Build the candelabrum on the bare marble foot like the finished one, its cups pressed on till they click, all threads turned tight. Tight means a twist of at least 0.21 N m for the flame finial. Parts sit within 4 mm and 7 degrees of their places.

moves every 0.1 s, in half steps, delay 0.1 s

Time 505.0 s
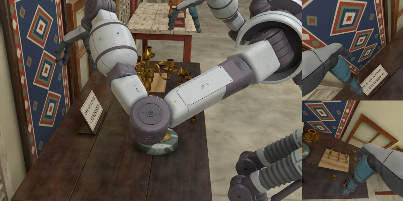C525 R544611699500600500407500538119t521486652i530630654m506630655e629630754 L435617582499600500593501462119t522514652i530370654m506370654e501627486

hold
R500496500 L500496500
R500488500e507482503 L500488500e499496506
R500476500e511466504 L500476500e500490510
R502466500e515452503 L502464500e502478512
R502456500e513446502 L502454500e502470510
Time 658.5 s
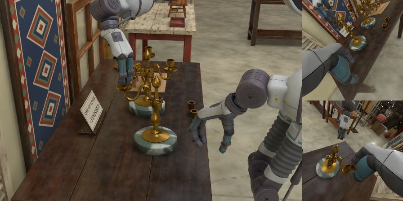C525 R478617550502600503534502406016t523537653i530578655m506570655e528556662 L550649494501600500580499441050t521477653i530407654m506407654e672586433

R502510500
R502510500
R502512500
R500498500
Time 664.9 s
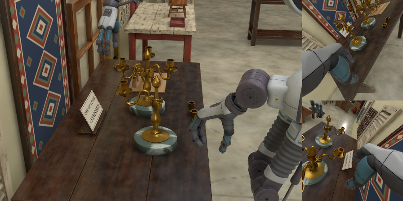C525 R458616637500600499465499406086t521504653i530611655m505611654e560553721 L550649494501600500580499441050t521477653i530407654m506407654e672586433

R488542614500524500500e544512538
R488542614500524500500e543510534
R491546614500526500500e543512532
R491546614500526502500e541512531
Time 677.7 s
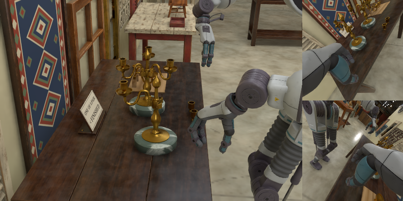C525 R572641667495600499503499400068t521513653i530602655m505602655e648541756 L550649494501600500580499441050t521477653i530407654m506407654e672586433

R534494394499494496500e447534498
R509498386e418548496
R488504384500502498500e396558490
R470508388500508498500
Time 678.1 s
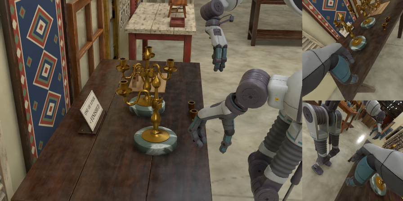C525 R577640645497600499507499400068t521513653i530602655m505602655e634550755 L550649494501600500580499441050t521477653i530407654m506407654e672586433

R458512390500512498500
R451514393500516500500
R444518399500518500500
R439522404498522500500e396568449
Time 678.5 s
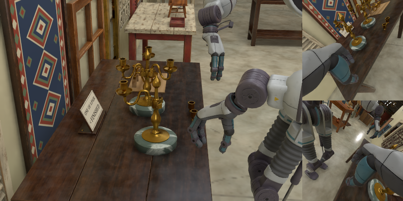C525 R569643624499600500498500400068t521513653i530602655m505602655e610565748 L550649494501600500580499441050t521477653i530407654m506407654e672586433

R435530407498524500500
R432536411500528500500
R431544418500530500500
R437554429500530502500
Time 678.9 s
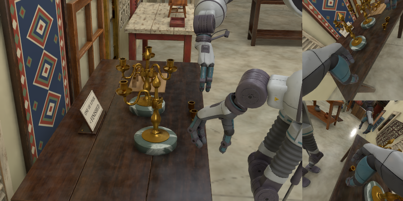C525 R556649605501600500481501402068t521513653i530602655m505602655e592579735 L550649494501600500580499441050t521477653i530407654m506407654e672586433

R450562442500526502500
R467556466498520502500
R483542487498514502500
R496524501
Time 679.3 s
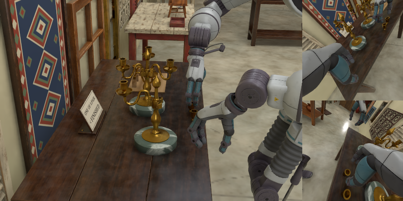C525 R547658595501600500466501406068t521513653i530602655m505602655e588589728 L550649494501600500580499441050t521477653i530407654m506407654e672586433

R500510502
hold
hold
R498514502t500504500i500497500m500496500
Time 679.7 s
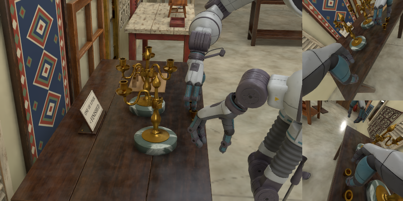C525 R547661595500600500464500407068t521513653i530602655m505602655e589592727 L550649494501600500580499441050t521477653i530407654m506407654e672586433

R499528504t500505500i500495500m500494500
R501548504t500505500i500495500e507512495
R503556504500502500500t500505500i500495500m500494499e509516492
R502548502t500504500i500495500m500494499
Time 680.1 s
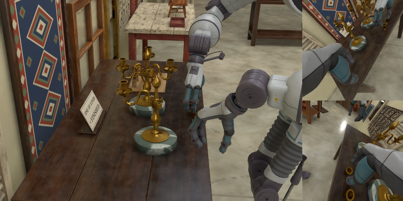C525 R547666596500600500464500407059t521518653i530598655m505597655e590593727 L550649494501600500580499441050t521477653i530407654m506407654e672586433

R500532500t500504500i500495500m500494500
R500514498t500504500i500495500m500495500
Rt500504500i500495500m500495500
Rt500504500i500495500m500495500
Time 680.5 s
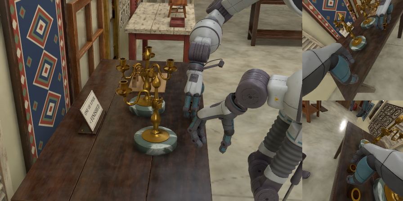C525 R547673596500600500463500407048t522522653i530592655m505590654e591596725 L550649494501600500580499441050t521477653i530407654m506407654e672586433

Rt500504500i500495500m500495500
Rt500504500i500495500m500495500
Rt500504500i500495500m500495500
Rt500504500i500495500m500495500
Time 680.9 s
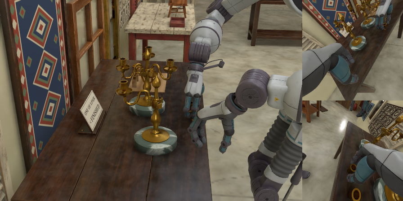C525 R547674596500600500463500407038t522527653i530586655m505584654e591596725 L550649494501600500580499441050t521477653i530407654m506407654e672586433

Rt500504500i500495500m500495500
Rt500504500i500495500m500495500
Rt499505500i500494500m500495500
Rt499505500i500494500m500495500
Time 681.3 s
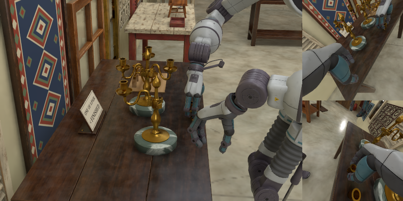C525 R547674596500600500463500407027t522531653i530580655m505578654e591596725 L550649494501600500580499441050t521477653i530407654m506407654e672586433

Rt500505500i500499500m500495500
Rt500499500m500495500
Rt501505499i500495499m500499500
Rt501512497i500489497m501498498
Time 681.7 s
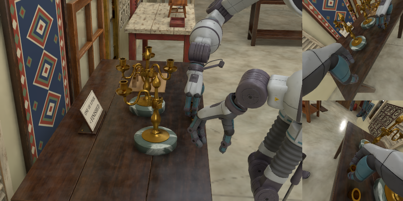C525 R547673596500600500463500407021t521533654i530578655m505572655e591596725 L550649494501600500580499441050t521477653i530407654m506407654e672586433

Rt501517496i500487497m501498498
Rt501513497i500490497
Rt501514497i499489497m500497499
Rt502515496i499488496
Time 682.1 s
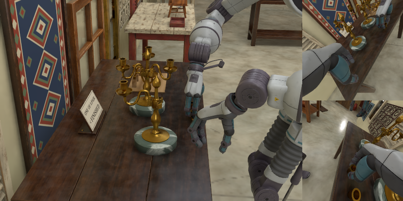C525 R547674596500600500463500407019t521535653i531576655m506572654e591596725 L550649494501600500580499441050t521477653i530407654m506407654e672586433

hold
hold
R500480500500496500500
R500458502500492500500
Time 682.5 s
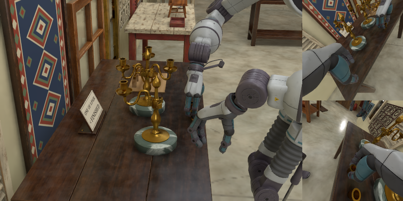C525 R547674596500600500463500407018t521536653i530576655m506572654e591596725 L550649494501600500580499441050t521477653i530407654m506407654e672586433

R504424509500484500500t502516496m500496498
R510402518502478500500i499487495
R516388531502474500500t503519495i499485495m500495498
R523392544502472498500t503521494i499484494
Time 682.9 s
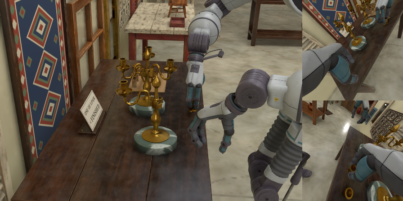C525 R548661597499600500472500404018t521536653i530576655m506572654e588587729 L550649494501600500580499441050t521477653i530407654m506407654e672586433

R528402562502470498500
R531412574502470498500
R531422586500472498500
R528432594500472498500e568418556
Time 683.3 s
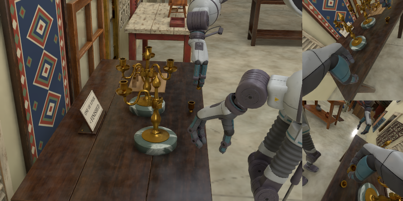C525 R553641608499600501491501400018t521536653i529576655m505572654e592571739 L550649494501600500580499441050t521477653i530407654m506407654e672586433

R526442603502472500500
R519452608502470500500
R508462613502470498500
R494472615502472498500
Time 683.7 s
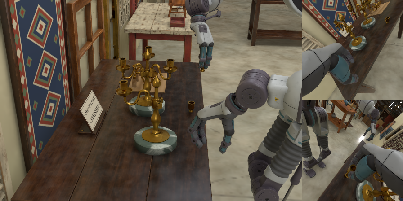C525 R559628630497600501513501401018t521536653i529576655m505572654e612554751 L550649494501600500580499441050t521477653i530407654m506407654e672586433

R476484617502472498500
R459492612504472499500
R438500602504470499500e492488500
R422506591504470499500e466496492
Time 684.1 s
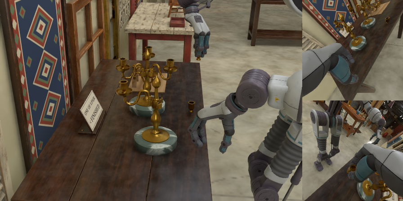C525 R555624650497600501530501405018t521536653i529576655m505572654e619550753 L550649494501600500580499441050t521477653i530407654m506407654e672586433

R404512574502472500500e440508483
R395518559502472500500e422518476
R388520544502472500500e406522467
R384518533504472501500e399522461
